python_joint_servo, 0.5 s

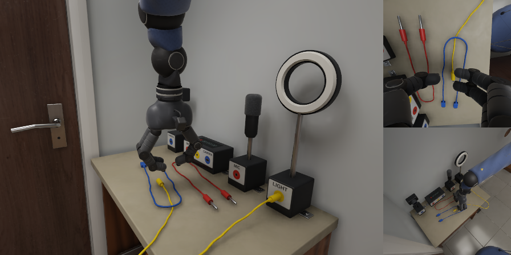R joints 111 20 -121 107 -55 9 10, 737 12 72, 7 12 -99, -97 24 -4, 26, tips 0 -25 158, 15 23 160, -15 23 160. Torso joints 713. Base. Camera 478 -466 304, 55 80 -23, 83 -56 2
arm.servo_j([1.939, 0.345, -2.111, 1.869, -0.959, 0.153, 0.177])
arm.gripper.move(0.026)
arm.move_thumb(0.000, -0.025, 0.158)
arm.move_index(0.015, 0.023, 0.160)
arm.move_middle(-0.015, 0.023, 0.160)
torso.move(0.713)
base.move(0.000, 0.000, 0.000)

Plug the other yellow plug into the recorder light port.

arm.servo_j([1.944, 0.288, -2.117, 1.835, -0.965, 0.232, 0.068])
arm.move_thumb(0.000, -0.026, 0.158)
arm.move_index(0.015, 0.024, 0.160)
